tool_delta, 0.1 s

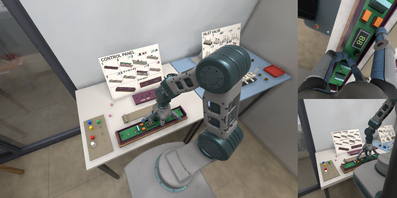R 72 708 383, 0 100 0, -6 1 100, 5, tips 0 -12 158, 107 0 151, 0 12 158, -114 0 146. Base. Head -23 52. Camera 759, 0 79 61, 100 0 0

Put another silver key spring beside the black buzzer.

R500500500500500500495t500504498i500500499m500493496r499500500 B500500500 E501500
